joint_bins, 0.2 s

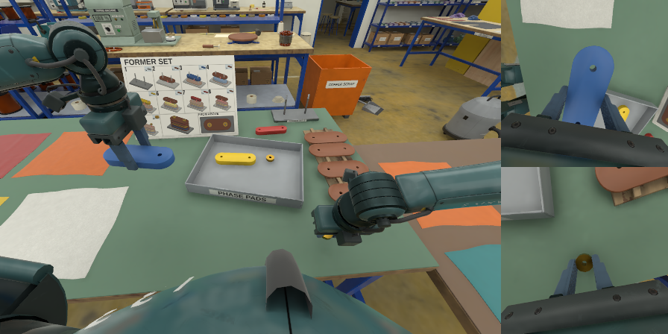R joints 102 42 -120 134 -113 68 -91, 345 -143 882, 21 2 -98, 13 -99 0, 27. L joints 118 68 -108 116 -77 93 -41, 394 305 1034, 1 0 -100, 100 4 1, 55. Torso joints 387. Base. Head 8 45. Camera 110 11 1317, 70 10 -71, 14 -99 0

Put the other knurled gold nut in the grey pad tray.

142 130 139 127 152 133 117 0 128 128 128 128 128 128 128 105 128 128 128 128 128 128
